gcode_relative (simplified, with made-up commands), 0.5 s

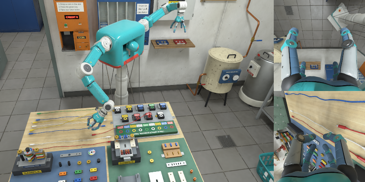R 274 -683 118, -36 -55 -76, 88 6 -46, 30, tips 0 -22 123, 22 0 123, 0 22 123, -22 0 123. L 328 425 533, 0 0 -100, 0 -100 0, 126, tips 0 73 123, 73 0 123, 0 -73 123, -73 0 123. Base. Camera 1131 -1393 1267, -45 66 -60, 81 59 4

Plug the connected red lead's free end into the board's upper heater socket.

T1 G91 G1 X-2.1 Y10.3 Z-28.8 A0.0 B0.1 C0.5 S29.9
